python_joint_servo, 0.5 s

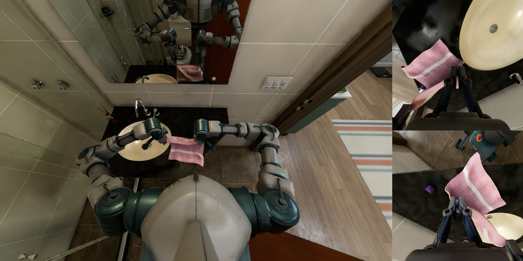R joints 68 23 -81 118 68 -100 48, 363 -26 1021, 7 -1 -100, -69 73 -5, 4. L joints 51 50 -58 130 67 -103 24, 367 200 1028, 7 0 -100, 71 70 5, 3. Torso joints 487. Base. Head 0 62. Camera 53 2 1772, 47 0 -88, 0 -100 0
right.servo_j([1.192, 0.406, -1.412, 2.067, 1.189, -1.748, 0.836])
right.gripper.move(0.004)
left.servo_j([0.885, 0.876, -1.014, 2.268, 1.164, -1.803, 0.416])
left.gripper.move(0.003)
torso.move(0.487)
base.move(0.000, 0.000, 0.000)
head.move(0.000, 1.080)

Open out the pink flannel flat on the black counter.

right.servo_j([1.248, 0.402, -1.414, 2.054, 1.224, -1.745, 0.835])
right.gripper.move(0.003)
left.servo_j([0.952, 0.877, -1.023, 2.246, 1.207, -1.807, 0.408])
left.gripper.move(0.000)
head.move(0.001, 1.080)
